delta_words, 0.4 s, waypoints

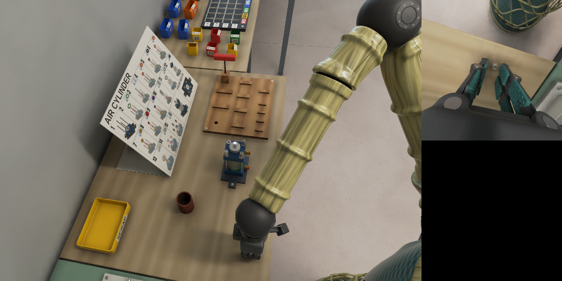R 54 901 251, 0 100 0, -19 0 -98, 26. Base. Camera 921, -5 83 56, 100 7 0

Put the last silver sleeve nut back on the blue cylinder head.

R right 1 up 1 near 1 tipaway 0 close 26 B500500500
